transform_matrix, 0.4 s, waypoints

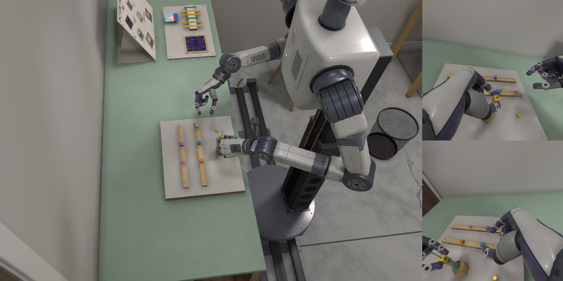R 391 -117 165, 6 73 -68, 100 -8 0, 20, tips 15 22 124, 15 71 126, 6 43 74, -10 40 66, -21 39 60. L 339 7 143, 15 -75 -64, -98 -19 0, 5, tips 15 -32 124, 16 -59 126, 6 -45 64, -10 -43 57, -22 -42 51. Base. Camera 541 828 1388, -10 -55 -83, -99 14 3
right matrix: 0.060 0.996 0.060 0.391 0.674 -0.085 0.734 -0.117 0.736 -0.004 -0.677 0.165; gripper: 0.020; thumb: 0.015 0.022 0.124; index: 0.015 0.071 0.126; middle: 0.006 0.043 0.074; ring: -0.010 0.040 0.066; little: -0.021 0.039 0.060
left matrix: 0.120 -0.982 0.146 0.339 -0.632 -0.189 -0.752 0.007 0.766 -0.002 -0.643 0.143; gripper: 0.005; thumb: 0.015 -0.032 0.124; index: 0.016 -0.059 0.126; middle: 0.006 -0.045 0.064; ring: -0.010 -0.043 0.057; little: -0.022 -0.042 0.051
base: 0.000 0.000 0.000

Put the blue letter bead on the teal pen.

right matrix: 0.016 1.000 0.015 0.419 0.701 -0.022 0.713 -0.070 0.713 -0.001 -0.701 0.103; thumb: 0.015 0.023 0.124; little: -0.021 0.039 0.059
left matrix: 0.110 -0.985 0.133 0.342 -0.634 -0.173 -0.754 0.049 0.765 -0.002 -0.644 0.158; gripper: 0.021; thumb: 0.015 -0.022 0.124; index: 0.015 -0.071 0.126; middle: 0.006 -0.043 0.071; ring: -0.010 -0.042 0.060; little: -0.022 -0.041 0.054
